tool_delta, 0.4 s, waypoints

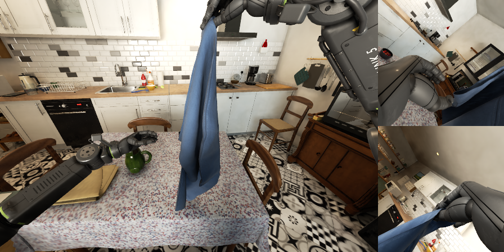R 41 -58 351, -62 56 56, -55 -81 21, 0, tips 11 37 105, 19 44 106, 2 43 107, -11 38 102, -23 40 91. L -141 272 395, 99 -8 -14, -14 0 -99, 32, tips 13 -20 104, 17 -63 105, 4 -66 105, -10 -65 102, -23 -67 91. Base. Head -3 29. Camera 563, 0 48 88, 100 0 0

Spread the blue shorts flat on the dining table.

R500500499500500500500t508543472i496474486m503485491r500500500l500500500 L502479563492503500506t499506501i500498501m500501501r500500500l500500500 E500501
